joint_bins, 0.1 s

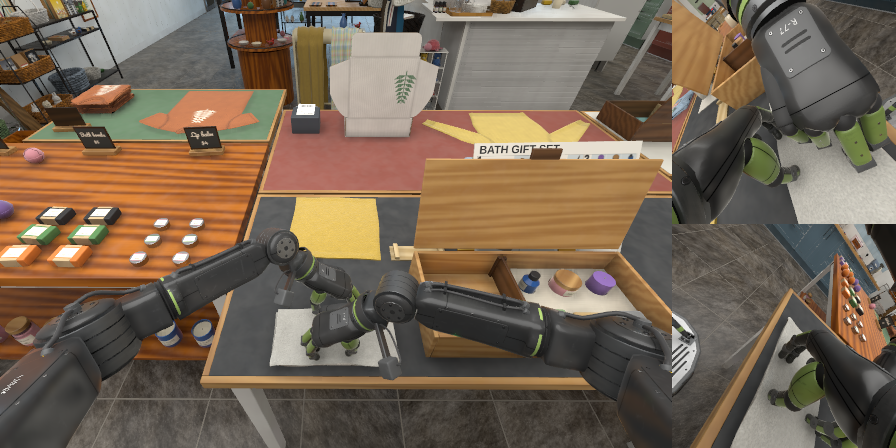R joints 53 31 -82 101 68 -49 -26, 388 7 22, 7 0 -100, 1 100 0, 50, tips 15 14 125, 24 79 125, 6 80 125, -10 40 66, -21 39 59. L joints 55 21 -72 73 88 -59 -48, 476 3 21, -7 -1 -100, -4 100 -1, 50, tips 15 -14 125, 23 -79 125, 6 -79 125, -10 -40 66, -22 -39 59. Torso joints 464. Base. Head 0 43. Camera 107 0 638, 73 0 -68, 0 -100 0

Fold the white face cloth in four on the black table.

128 128 128 127 128 129 127 133 128 128 128 128 128 128 128 128 128 128 128 128 128 128 128 128 128 128 128 128 128 128 134 128 128 128 128 128 128 128 128 128 128 128 128 128 128 128 128 128 128 128 128 128
